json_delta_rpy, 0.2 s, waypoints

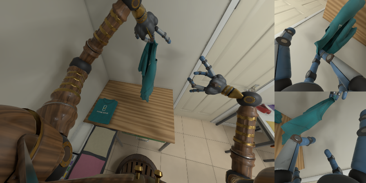R 670 -277 1452, 67 73 -14, 74 -65 18, 51, tips 0 -35 179, 146 0 157, 0 35 179, -144 0 159. L 784 37 1631, 61 -32 -73, -69 23 -68, 0, tips 0 9 183, 115 0 177, 0 -9 184, -115 0 177. Base. Head 11 49. Camera 115 13 1865, 64 12 -76, 18 -98 0

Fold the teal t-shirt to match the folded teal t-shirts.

{"right": {"position": {"x": -0.3, "y": -0.4, "z": 0.0}, "thumb": {"thumb_x": 0.0, "thumb_y": 0.2, "thumb_z": -0.1}, "index": {"index_x": -0.3, "index_y": 0.0, "index_z": 0.7}, "middle": {"middle_x": 0.0, "middle_y": 0.3, "middle_z": 0.0}, "ring": {"ring_x": -2.5, "ring_y": 0.0, "ring_z": -2.4}}, "left": {"position": {"x": 7.7, "y": -15.7, "z": 58.4}, "rotation": {"roll": 7.6, "pitch": 1.4, "yaw": -9.9}, "thumb": {"thumb_x": 0.0, "thumb_y": -24.0, "thumb_z": -13.6}, "index": {"index_x": 0.3, "index_y": 0.0, "index_z": 0.1}, "middle": {"middle_x": 0.0, "middle_y": 32.1, "middle_z": -18.8}, "ring": {"ring_x": 0.2, "ring_y": 0.0, "ring_z": 0.1}}}
